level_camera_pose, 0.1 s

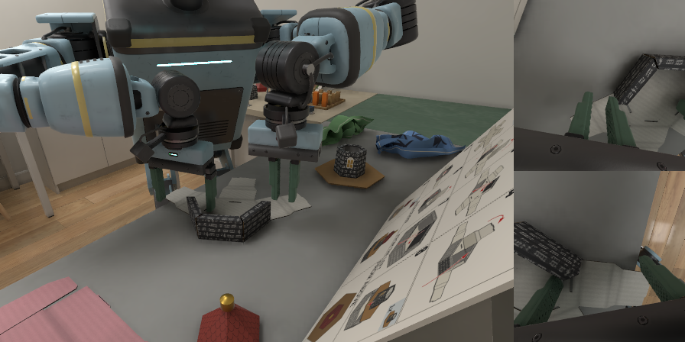R -146 314 523, -4 100 1, -95 -4 30, 100. L 44 267 463, 0 100 -1, -95 1 30, 19. Base. Camera 337, -1 44 90, 100 1 0
R464578381496600501405496530100 L511567366500600499405501530019 B500500500

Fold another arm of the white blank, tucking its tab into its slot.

R462578374496600500400496502100 L522570373500600499400500502000
